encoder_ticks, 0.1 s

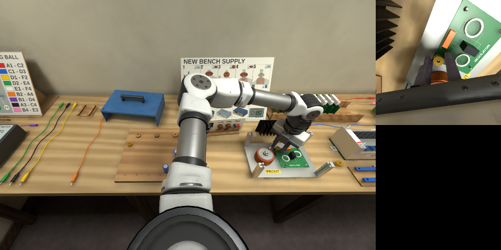R joints -2 98 102 94 83 77 -40, 632 -375 41, 0 0 -100, -77 -64 0, 26. Torso joints 668. Base. Head 0 48. Camera 249 0 608, 67 0 -74, 0 -100 0
2028,3158,3212,3113,2991,2928,1592,26,668,0,0,2048,2047,2595

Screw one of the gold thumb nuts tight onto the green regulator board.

2028,3160,3214,3113,2990,2925,1262,26,669,0,0,2048,2047,2595
